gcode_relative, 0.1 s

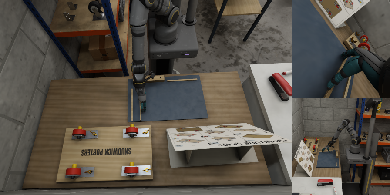R 448 -148 20, 2 -8 -100, 100 9 1, 81, tips 12 -10 103, 20 89 104, 5 90 105. Base. Camera 844 -85 890, -44 -4 -90, 1 100 -5

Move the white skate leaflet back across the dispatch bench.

G91 G1 X0.5 Y-0.4 Z-0.2
M100 (thumb) 0.3 -1.0 0.4
